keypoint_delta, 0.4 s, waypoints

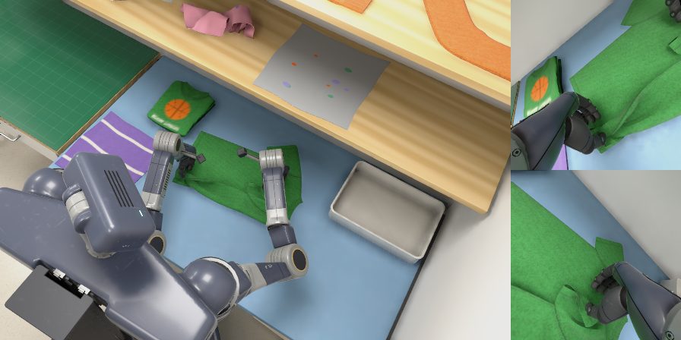R 119 1388 785, -11 96 -25, 38 27 89, 27, tips 15 26 124, 21 68 125, 4 68 126, -13 68 122, -27 70 110. L -160 1392 829, -10 96 -25, -38 -27 -89, 27, tips 15 -26 124, 21 -68 125, 4 -68 126, -13 -68 122, -28 -70 110. Base. Camera 2224, 5 86 52, 100 -6 0

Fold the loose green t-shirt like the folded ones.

R514490534515516532519500544t500500500i500501500m500500500r500500500l500500500 L515488533517515542515498537t500500500i500499500m500500500r500500500l500500500 B500500500
